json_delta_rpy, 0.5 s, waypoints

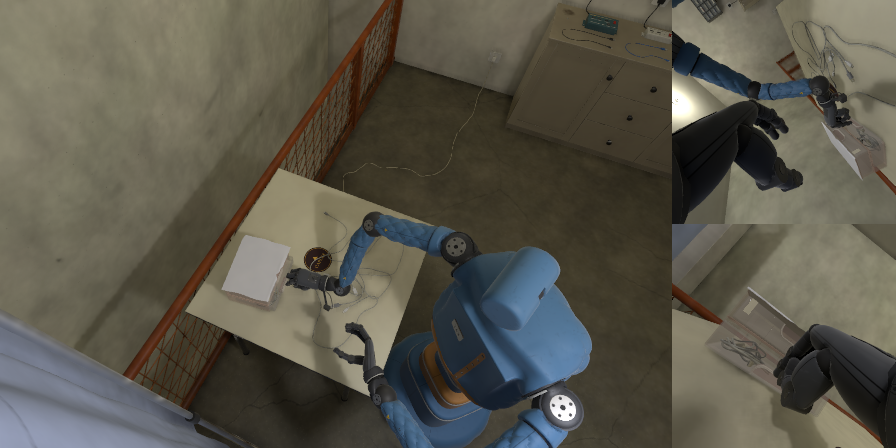R 570 -518 791, 60 -44 -67, 53 -40 74, 0, tips 24 43 81, 23 47 124, 6 44 75, -13 40 67. L 483 -167 1005, 64 -76 -14, 76 64 0, 63, tips 17 -7 123, 27 -86 125, 6 -87 124, -16 -86 121. Camera 690 181 2377, -21 -48 -85, -93 37 3

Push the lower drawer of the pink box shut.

{"right": {"position": {"x": 16.0, "y": -13.1, "z": 0.4}, "rotation": {"roll": -0.4, "pitch": 0.0, "yaw": 0.0}, "thumb": {"thumb_x": -1.1, "thumb_y": 0.5, "thumb_z": 0.2}, "index": {"index_x": -0.1, "index_y": -0.2, "index_z": -0.3}, "middle": {"middle_x": 0.0, "middle_y": -0.3, "middle_z": 0.8}, "ring": {"ring_x": 0.1, "ring_y": 0.0, "ring_z": -0.1}}, "left": {"position": {"x": 0.1, "y": 0.1, "z": -0.1}, "thumb": {"thumb_x": 0.1, "thumb_y": 0.2, "thumb_z": 0.0}, "index": {"index_x": 0.0, "index_y": 0.1, "index_z": -0.1}, "middle": {"middle_x": 0.0, "middle_y": -0.2, "middle_z": 0.0}, "ring": {"ring_x": 0.0, "ring_y": 0.5, "ring_z": -0.1}}}
